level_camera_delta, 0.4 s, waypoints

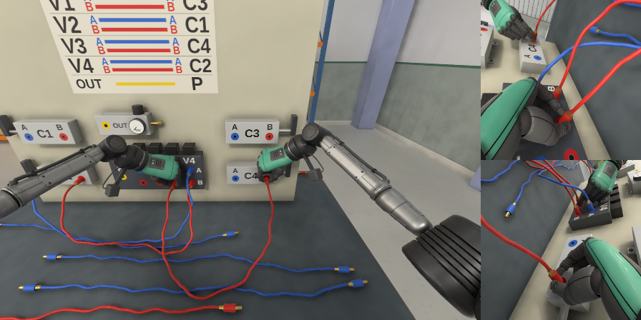R 89 362 557, -1 89 45, -100 0 -1, 2, tips 16 36 124, 16 60 125, 7 45 63, -11 44 55, -23 42 51. L -221 379 553, -2 85 53, -100 1 -5, 2, tips 15 -35 124, 16 -60 125, 7 -45 62, -11 -43 55, -23 -42 51. Base. Head 0 22. Camera 501, 0 46 89, 100 0 0

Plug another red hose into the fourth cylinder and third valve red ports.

R501502501501500500505t500495500i500504500m500500501r500500501l500500500 L499501501500500500505t500504500i500496500m500500500r500501500l500500500
